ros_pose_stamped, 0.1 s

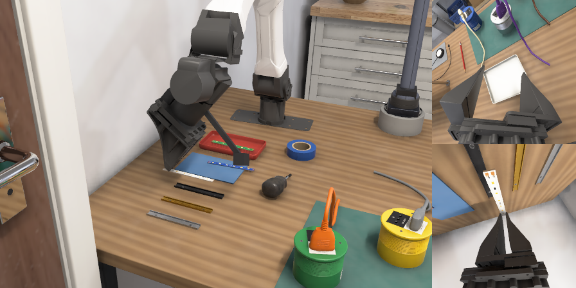R 429 -404 833, 14 -61 -78, 99 2 17, 9. L 296 299 905, 73 -10 -67, -53 -70 -48, 75. Camera 1135 -68 1282, -84 -29 -46, -33 94 0
right_pose: {position: {x: 0.4289, y: -0.4043, z: 0.8330}, orientation: {x: 0.681, y: 0.653, z: -0.168, w: 0.285}}
right_gripper: {position: 0.0088}
left_pose: {position: {x: 0.2956, y: 0.2989, z: 0.9050}, orientation: {x: -0.835, y: 0.371, z: -0.390, w: 0.112}}
left_gripper: {position: 0.0750}

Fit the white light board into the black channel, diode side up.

right_pose: {position: {x: 0.4192, y: -0.4107, z: 0.8215}, orientation: {x: 0.695, y: 0.639, z: -0.175, w: 0.280}}
right_gripper: {position: 0.0052}
left_pose: {position: {x: 0.2956, y: 0.2988, z: 0.9050}, orientation: {x: -0.835, y: 0.371, z: -0.390, w: 0.112}}
